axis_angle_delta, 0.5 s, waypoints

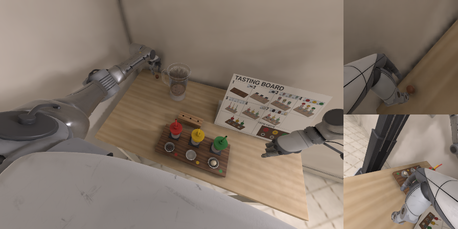R 425 -330 134, 0 0 -100, -50 87 0, 40, tips 12 12 134, 16 90 136, 7 47 80, -11 44 71. L 804 401 63, 0 0 -100, -96 28 0, 25, tips 14 -22 134, 16 -80 136, 7 -47 80, -11 -44 72. Base. Head 21 58. Camera 121 24 726, 49 19 -85, 35 -94 0

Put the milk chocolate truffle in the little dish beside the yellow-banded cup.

right position: 0.0 0.0 0.0; gripper: 4.0; thumb: 0.0 0.0 0.0; index: 0.0 0.0 0.0; middle: 0.0 0.0 -0.1; ring: 0.0 0.0 0.0
left position: 0.0 0.2 -4.0; rotation: 0.95 -0.16 0.26 0.1; gripper: 2.5; thumb: 0.0 0.0 0.0; index: 0.0 0.0 0.0; middle: 0.0 0.0 0.0; ring: 0.0 0.0 0.0
base: 0.0 0.0 0.0
head: -0.1 -0.1
